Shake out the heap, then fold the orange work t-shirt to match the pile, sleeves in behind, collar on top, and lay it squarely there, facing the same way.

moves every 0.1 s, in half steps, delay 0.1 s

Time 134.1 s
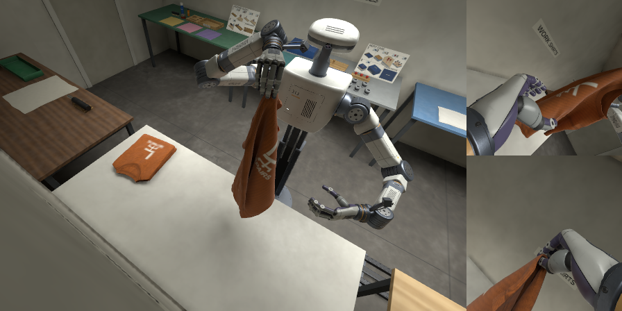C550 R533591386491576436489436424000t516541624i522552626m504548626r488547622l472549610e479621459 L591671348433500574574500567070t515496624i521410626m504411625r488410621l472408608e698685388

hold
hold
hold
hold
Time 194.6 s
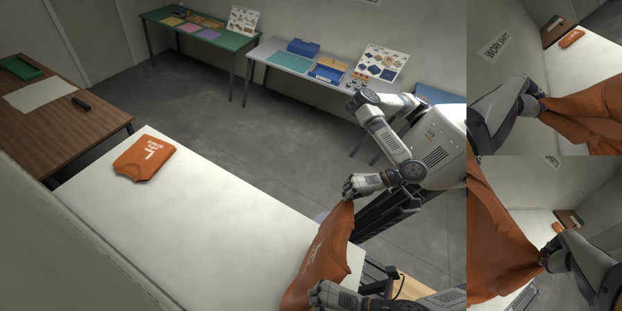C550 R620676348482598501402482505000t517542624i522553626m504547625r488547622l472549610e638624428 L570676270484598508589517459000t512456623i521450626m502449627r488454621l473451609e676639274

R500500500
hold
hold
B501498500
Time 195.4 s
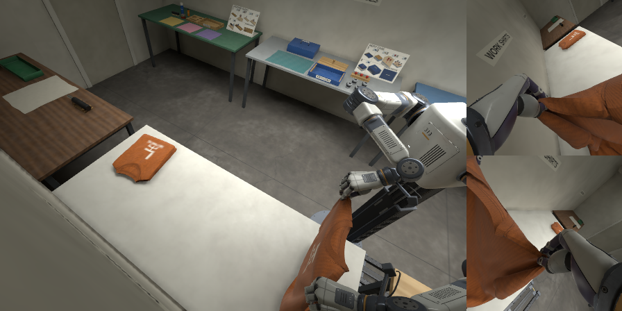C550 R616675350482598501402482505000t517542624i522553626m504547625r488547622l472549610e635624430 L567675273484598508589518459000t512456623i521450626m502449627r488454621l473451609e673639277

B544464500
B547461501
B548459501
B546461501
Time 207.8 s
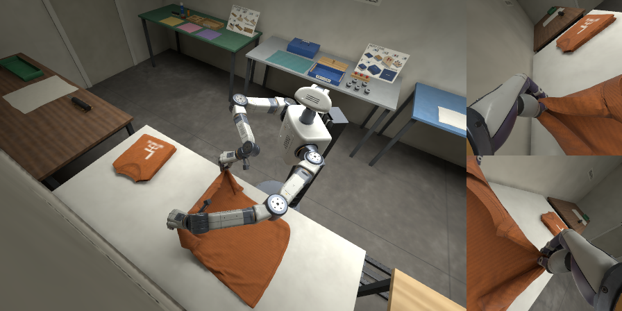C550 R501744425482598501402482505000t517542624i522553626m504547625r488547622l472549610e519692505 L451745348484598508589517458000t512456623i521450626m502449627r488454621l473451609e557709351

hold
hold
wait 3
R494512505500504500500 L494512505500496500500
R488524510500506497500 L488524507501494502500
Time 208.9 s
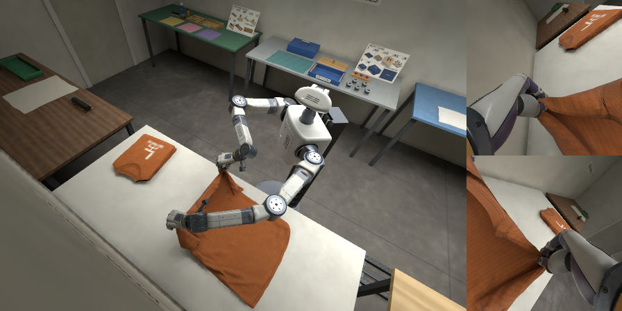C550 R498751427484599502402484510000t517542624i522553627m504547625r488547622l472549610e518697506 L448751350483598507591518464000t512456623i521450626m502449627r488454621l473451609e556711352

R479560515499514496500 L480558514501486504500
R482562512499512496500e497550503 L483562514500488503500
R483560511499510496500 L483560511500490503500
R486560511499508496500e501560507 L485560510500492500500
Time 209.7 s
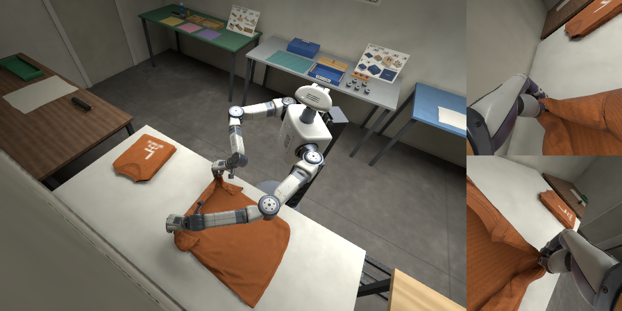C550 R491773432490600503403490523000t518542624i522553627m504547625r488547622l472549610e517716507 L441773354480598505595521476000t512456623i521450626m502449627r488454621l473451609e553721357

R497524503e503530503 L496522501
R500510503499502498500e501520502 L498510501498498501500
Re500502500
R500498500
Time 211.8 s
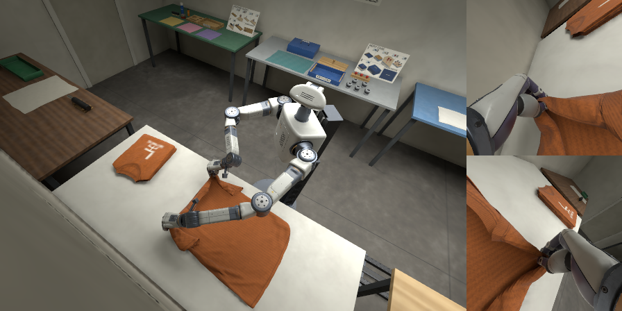C550 R482778438491600502404491525000t518542624i522553627m504546625r488547622l472549610e509721513 L432778360479598504595521479000t512456623i521450626m502449627r488454621l473451609e543724364

B524480500
B511491500
hold
hold
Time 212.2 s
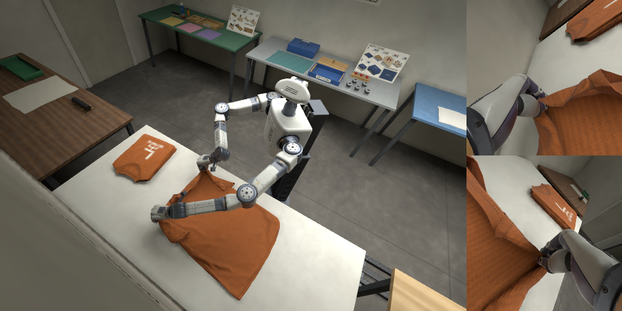C550 R468779446492600502404492525000t518542624i522553627m504546625r488547622l472549610e496721521 L418779369480598504595520478000t512456623i521450626m502449627r488454621l473451609e531724372

hold
hold
hold
hold
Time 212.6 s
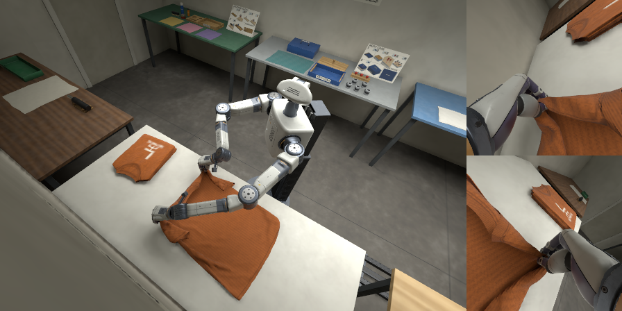C550 R470778445492600502404491525000t518542624i522553627m504546625r488547622l472549610e497721521 L420778368479598504595521478000t512456623i521450626m502449627r488454621l473451609e532724371

hold
hold
hold
hold
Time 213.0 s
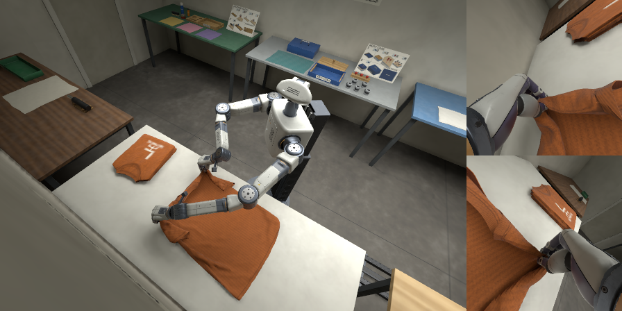C550 R470778445492600502404491525000t518542624i522553627m504546625r488547622l472549610e497721521 L419778368479598504595521478000t512456623i521450626m502449627r488454621l473451609e531724371

hold
hold
hold
hold
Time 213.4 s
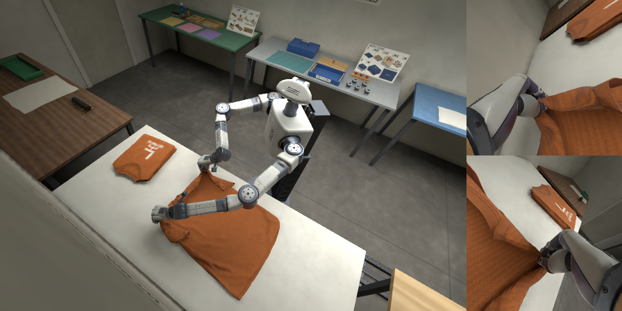C550 R470778445492600502404491525000t518542624i522553627m504546625r488547622l472549610e497721521 L419778368479598504595521478000t512456623i521450626m502449627r488454621l473451609e531724371

hold
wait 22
R498508501 L498510501
R497518503500502500500 L497520503
R495530504 L495530504
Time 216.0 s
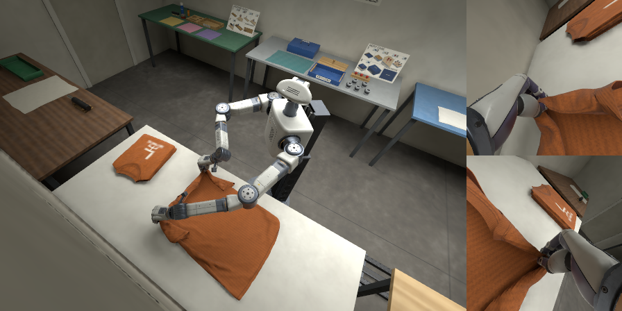C550 R469779446492600502404491525000t518542624i522553627m504546625r488547622l472549610e497721521 L419779368479598504595521478000t512456623i521450626m502449627r488454621l473451609e531725372

R495534504500504497500 L495532504
R494538505e507536502 L495534504
R494534502e510546502 L494536502
R495532504500502500500 L494532502
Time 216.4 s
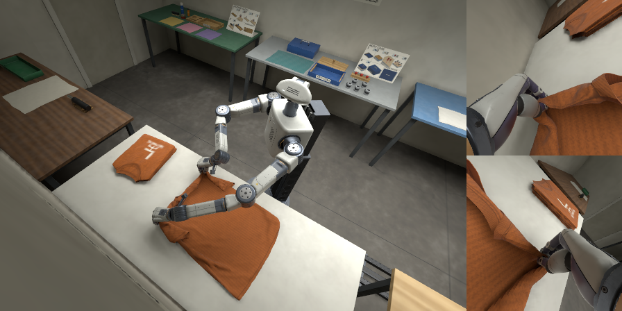C550 R468786446493600502404493527000t518542624i522553627m504546625r488547622l472549610e498725521 L418786369480598504595521478000t512456623i521450626m502449627r488454621l473451609e530728375

R495526504500504500500 L495526504
R497516503 L498516501
hold
hold
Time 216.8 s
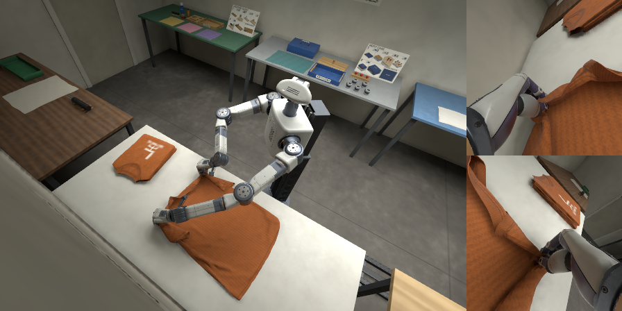C550 R468790447493600503405493529000t518542624i522553627m504546625r488547622l472549610e499731521 L418790369479598504595521478000t512456623i521450626m502449627r488454621l473451609e527731378

hold
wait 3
R498502501t502533482i497477490m501492495r500502500l500502500 L498500501502500499500t508468483i497521490m503512493r499497501l499498500
R496502501t500513493i498495497m500507499r500508500l498512502 L494500502t505490494i499503497m501496498r499488502l495488502
R493500503t498485500i499517500m500526501r499525501l498525501 L493500503t503519501i500480501m502480499r498471503l498474501
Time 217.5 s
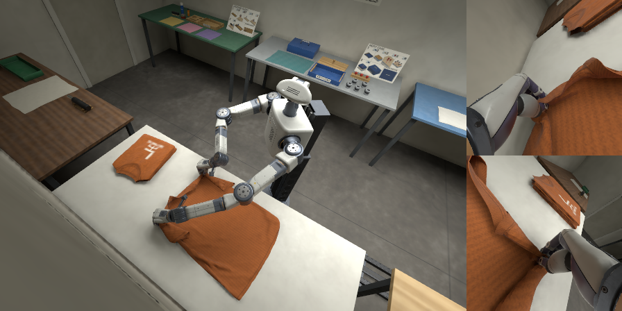C550 R468790447493600502405493529000t517542624i522554627m504546625r488548622l472549610e499731521 L418790369480598504595521478000t512456623i522450626m501449627r488453622l473450609e527731379

R493500503t498471501i500524499m500530502r499528501l500526500 L493500503t503532501i500474500m502476499r499469501l501473500
R493498503t498469501i500523498m501521500r501519499l502520498 L494498502t503534502i499476500m502481499r501484498l502484499
R494500502t499483500i500514499m500512499r501510499 L494498502t501517500i499485499m501487499r502493497l502490498
R494500502i500505500m500505499r500506499l501505499 L493498501t500504500i500494500r501497498l501495499
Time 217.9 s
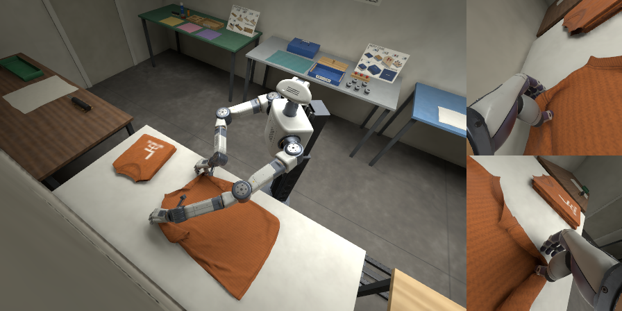C550 R466790447493600503405493529042t515518625i521575626m504575626r487575623l471577610e499730521 L416790370480598505595521479042t515483624i521425626m503426626r486422623l471422610e525731382

R494500502 L493500501i500498500
R491500502 L493500503
R491498502t500501500 L493500503t500499500
R494498502 L493498503
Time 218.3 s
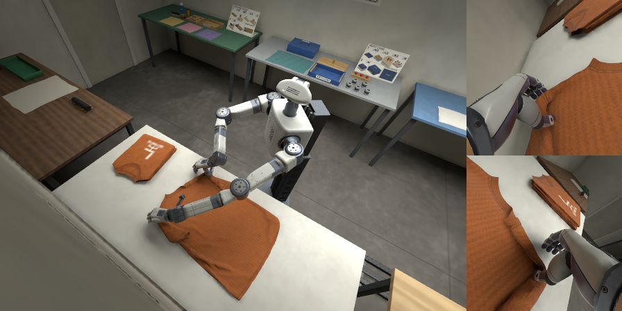C550 R465790448493600503405493529053t515513624i521581626m504580625r487581622l472582609e499730521 L415790370480598505595521479053t515487624i521419626m504419625r487419621l472417609e522730386

R494500502 L494498502
R493500503 L495500504
R493500503
R494500502
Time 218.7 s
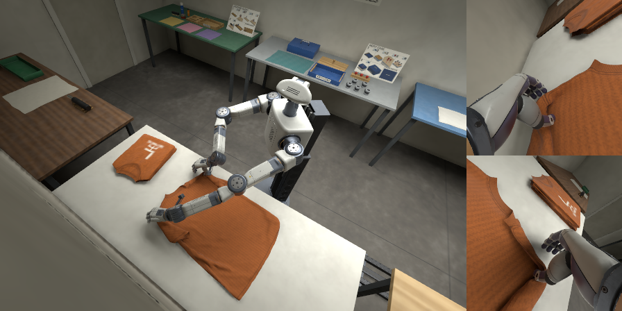C550 R464790448493600503405493529052t515514624i521581626m504580625r487581622l472582609e499730522 L414790370480598505595521479052t515487624i521420626m504419625r487419621l472417609e519729391

R494500502 L498500501
hold
hold
hold
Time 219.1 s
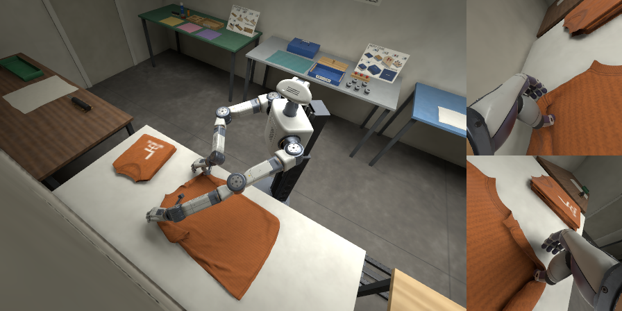C550 R462790449493600503405493529052t515514624i521581626m504580625r487581622l472582609e498730522 L414790371480598505595521479052t515487624i521420626m504419625r487419621l472417609e518729392

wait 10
Le501508504
Le499508506
Le499508506
Le499508506
Le498508507
Le498508507
Le498508507
Le499508508
Le498506510
L500500503e499506508
R496500501 Le497514515
L499500506e507510489
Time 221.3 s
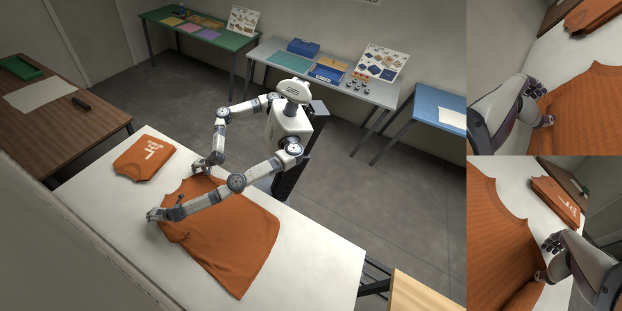C550 R462790449493600503405493529052t515514624i521581626m504580625r487581622l472582609e498730522 L413790371480598505595521479052t515487624i521420626m504419625r487419621l472417609e518729392

R496498501 L500498503e500518516
Le497516518
R500500500 Le492514525
Le495516522
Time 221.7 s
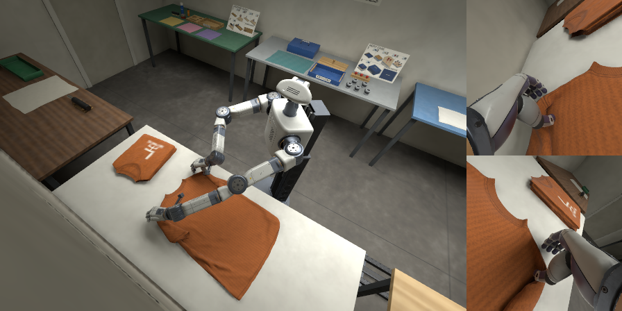C550 R462790449493600503405493529052t515514624i521580626m504580625r487581622l472582609e498729522 L413790372480598505595521479052t515487624i521420626m504419625r487419621l472417609e518729392

hold
hold
R500478500500496500500t500497500i500502500m500502500r500502500l500503500 L503478497t500503500i500498500m500498500r500497500l500498500
R500456503498494501500t500486500i500514500m500514500r500514500l500513497 L508458501t500514500i500486500m500486500r500485500l501491499
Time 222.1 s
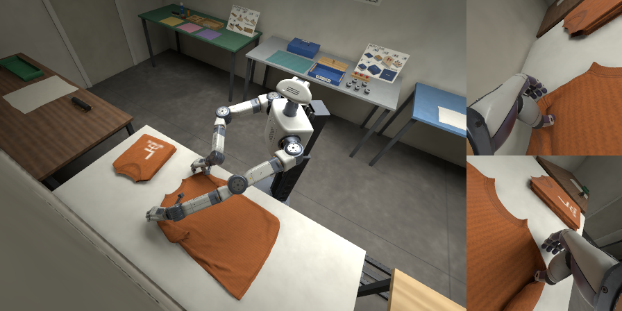C550 R462790449493600503405493529052t515514624i521580626m504580625r487581622l472582609e498729522 L413789372480598505595521479052t515487624i521420626m504419625r487419621l472417609e519730392

R499438506500492503500t501477500i500524499m500525500r500524500l500521493 L518440503t500524499i500475499m500476500r500474500l500483495
R501434507500490503500t500479499m500522500 L525434508t500521498m500479500r500479500l500486495
R499434511500488503500t500488498i500510498r500511499 L528434509l500491496
R499436514500488503500 L528438509t500504499l499493496
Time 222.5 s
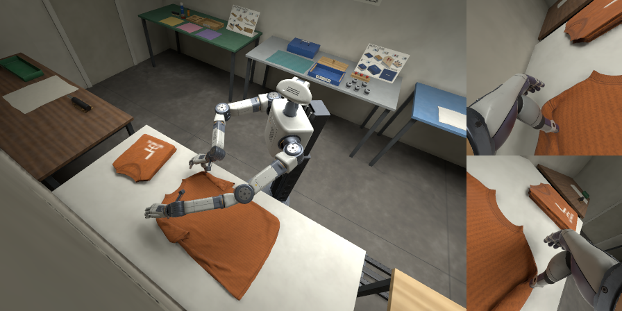C550 R462780450492600502403491524096t515492624i521603625m504603626r487603622l472602603e496724526 L416780372480598504596520479096t515509624i521396625m504397626r487395622l473402606e528732378

R497444518500488503500 L532446508
R499452521501486502500 L535452508l499497498
R500458528501484502500 L538458508500502500500
R498458535500482503500e497482557 L542458510e538482459
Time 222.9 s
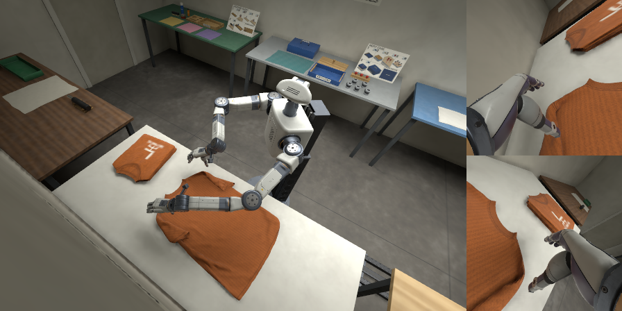C550 R461768453490599501402490516096t515488623i521604625m504607626r487606621l472604602e495717532 L422769374480598504595521479096t515513623i521396625m504394625r487393622l472398603e536730369

R498460545500482503500 L543458509
R497460554498482501500 L546458509
R499460562500482500500 L546460509500500497500
R498462571500482500500 L548462508
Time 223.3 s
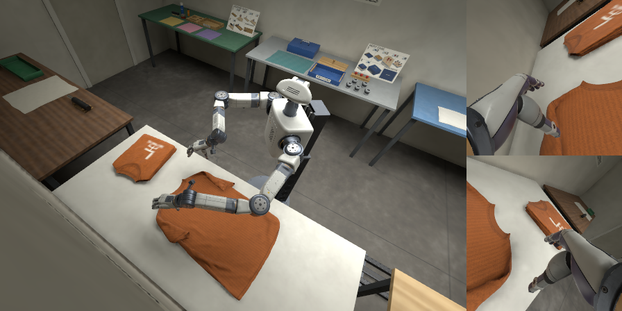C550 R461760461488599499401488504096t515488623i521604625m504607626r487606621l472604602e494713544 L430761376480598504595521478096t515513623i521396625m504394625r487393622l473399604e544727361

R500464580500480503500 L549464509
R499466588500480503500 L552464507
R501468597501482502500 L553468508
R501470602500482500500 L555470507
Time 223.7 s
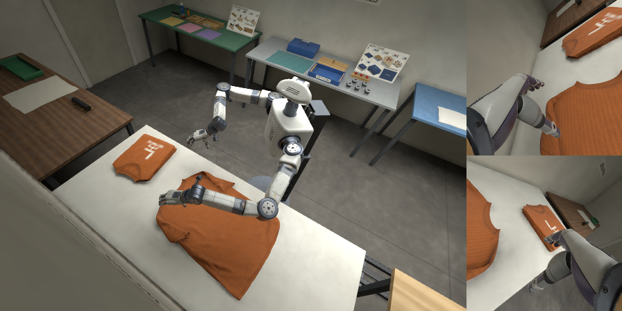C550 R460753476487599497401486491096t515488623i521604625m504607626r487606621l472604602e497709563 L440753378480598504596520478096t515513623i521396625m504394625r487393622l473399604e552724355

R500474608500482500500 L555474507500500497500
R500476614500482503500 L553476506
R500478618500482503500 L553480506
R500482624500482503500 L553482506
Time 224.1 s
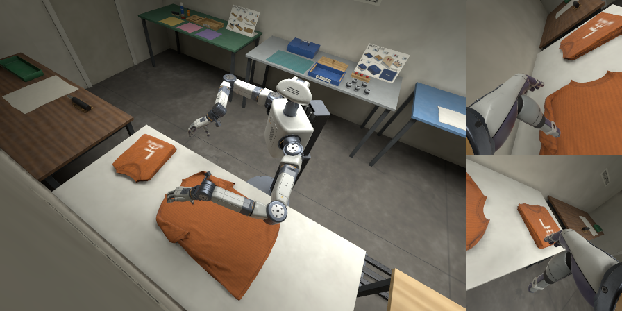C550 R460748496486599496403486479096t515488623i521604625m504607626r487606621l472604602e507707586 L450748379481598504596519478096t515513623i521396625m504394625r487393622l473399604e560721351

R500484624500482500500 L553484506
R501488622500484500500 L553486506500502497500
R500490621500486500500 L551490505
R500492618498486501500 L548494505
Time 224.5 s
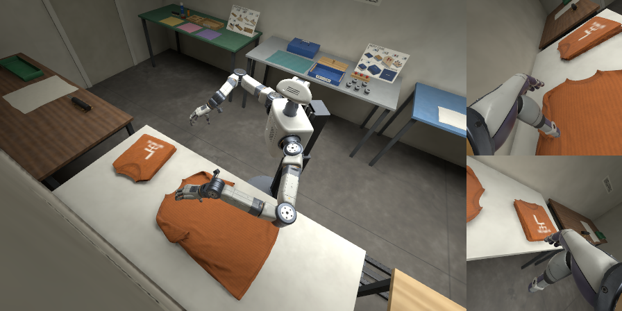C550 R460745520486599494407484467096t515488623i521604625m504607626r487606621l472604602e526707607 L461745380482598504596519478096t515513623i521396625m504394625r487393622l473399604e569719347

R498494612500486503500 L544496503
R499496607501488502500 L542496502
R500498598501490502500 L538498503
R501500584500492500500 L532500502
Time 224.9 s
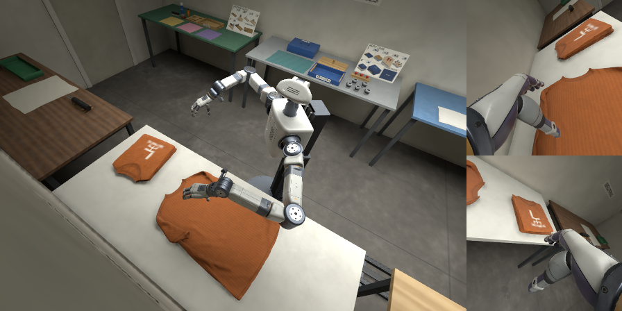C550 R459743542485599493410483459096t515488623i521604625m504607626r487606621l472604602e543708618 L470743381482598504596518478096t515513623i521396625m504394625r487393622l473399604e577717345

R502500553500494500500 L520500502
R499500524
hold
hold
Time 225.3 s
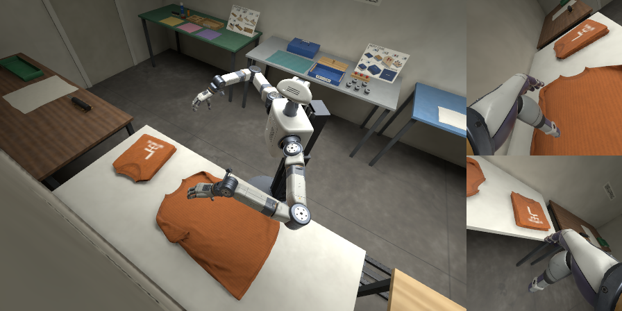C550 R459743554485599492412483455096t515488623i521604625m504607626r487606621l472604602e551708621 L475743382482598504596518477096t515513623i521396625m504394625r487393622l473399604e582715344

hold
hold
hold
L497502500
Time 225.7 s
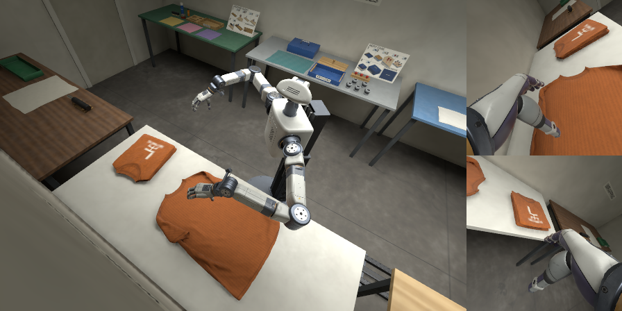C550 R459743554485599492412483455096t515488623i521604625m504607626r487606621l472604602e551708621 L474743382482598504596518477096t515513623i521396625m504394625r487393622l473399604e581715344

R502500499 L493504498
L492504499
hold
L498502501
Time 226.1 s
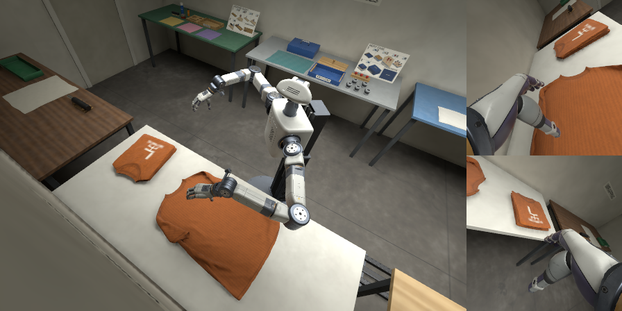C550 R459743554485599492412483455096t515488623i521604625m504607626r487606621l472604602e551708621 L473744381482598504596518478096t515513623i521396625m504394625r487393622l473399604e581715345

hold
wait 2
B500500503
B501499510
B502498521
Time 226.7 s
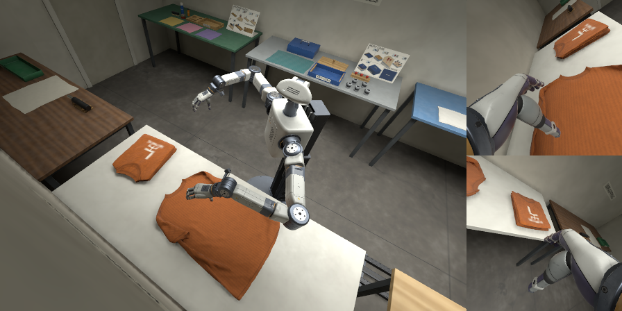C550 R459743554485599492412483455096t515488623i521604625m504607626r487606621l472604602e551708621 L473744381482598504596518478096t515513623i521396625m504394625r487393622l473399604e581716344

L499500498 B503497532
B505496542
B506495551
B506494560
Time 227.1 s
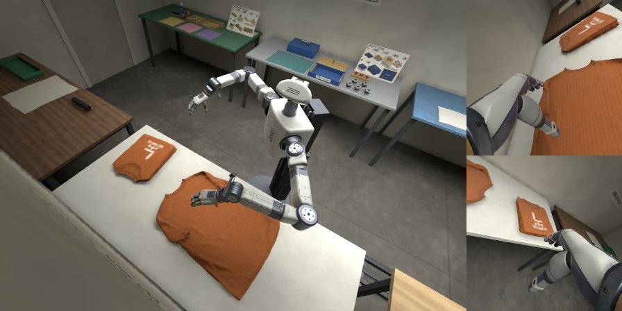C550 R452743542486599491417483447096t515488623i521604625m504607626r487606621l472604602e538708617 L482744371482598503597518486096t515513623i521396625m504394625r487393622l473399604e592716344

B506493567
B507492571
B507491577
B507489580
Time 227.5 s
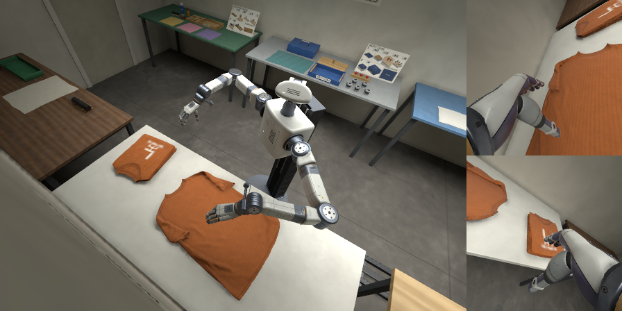C550 R441743514488599488428483432096t515488623i521604625m504607626r487606621l472604602e511708604 L503744353482598499598518505096t515513623i521396625m504394625r487393622l473399604e616716347

B506489580
B506489579
B505489580
B504489576
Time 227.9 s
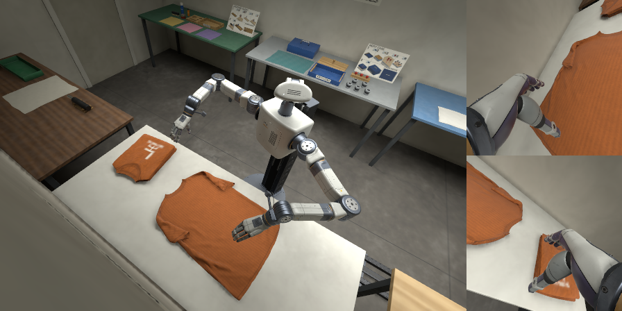C550 R435743479491599486446483417096t515488623i521604625m504607626r487606621l472604602e482708583 L534744337483598495594518528096t515513623i521396625m504394625r487393622l473399604e645716358

B503490571
L500500502500500498500 B502491565
B502492557
B501493549
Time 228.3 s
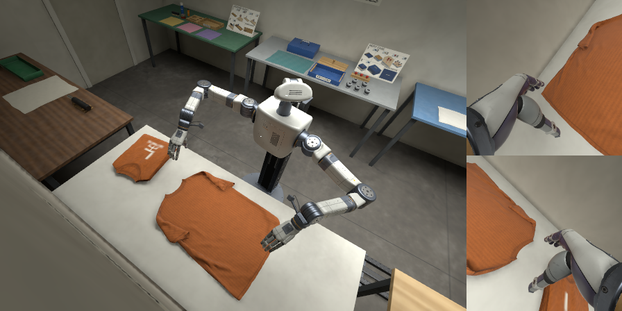C550 R438743448495599484465483408096t515488623i521604625m504607626r487606621l472604602e461708560 L565744330484598491586518548096t515513623i521396625m504394625r487393622l473399604e669716375

B500494541
B500496531
B500497520
B500499509
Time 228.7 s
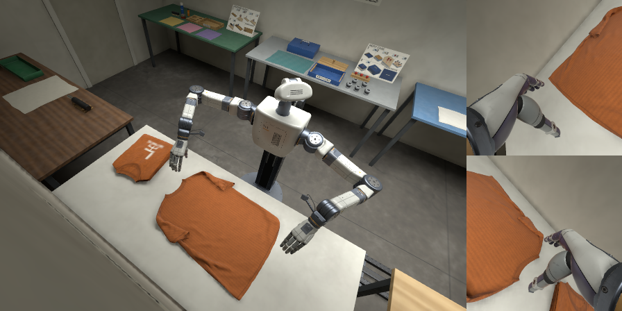C550 R443743431496599484477483404096t515488623i521604625m504607626r487606621l472604602e452708544 L583744330486598489579518558096t515513623i521396625m504394625r487393622l473399604e681716387

hold
hold
hold
hold
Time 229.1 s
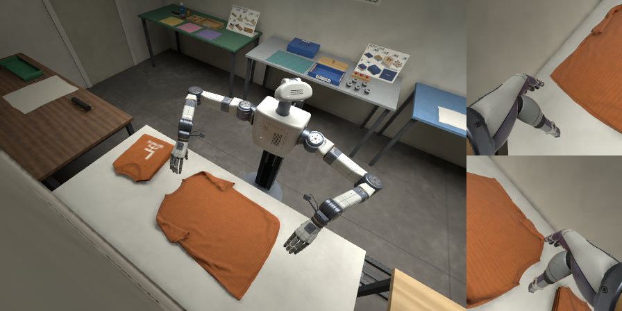C550 R444743429497599483479483404096t515488623i521604625m504607626r487606621l472604602e451708542 L586744330486598489578517559096t515513623i521396625m504394625r487393622l473399604e682716389

hold
E494501
E474502
E442503
E408504
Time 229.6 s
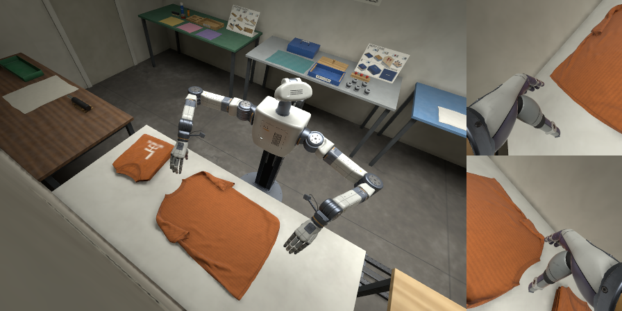C550 R444743429497599483479483404096t515488623i521604625m504607626r487606621l472604602e451708543 L586744330486598489578517560096t515513623i521396625m504394625r487393622l473399604e682716389

E384505
E375505
E384505
E409504
